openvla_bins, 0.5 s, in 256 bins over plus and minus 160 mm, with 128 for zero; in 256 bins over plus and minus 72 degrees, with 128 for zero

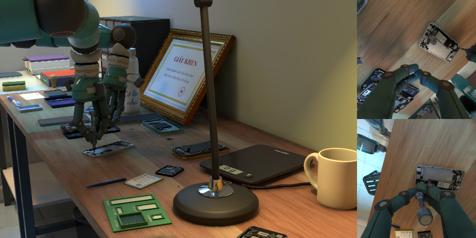R -214 38 1216, 3 97 25, 60 -21 77, 3, tips 0 -10 145, 12 8 146, -12 12 145. L -194 3 1367, -18 98 1, -34 -5 -94, 0, tips 0 4 145, 12 -4 146, -12 -5 146. Base. Camera 391, -2 -97 -25

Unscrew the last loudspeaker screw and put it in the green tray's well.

128 128 125 126 53 109 0 128 128 128 128 128 128 128 128 128 128 128 128 128 128 128 0 128 128 128 128 128 128 128 128 128 128 128 128
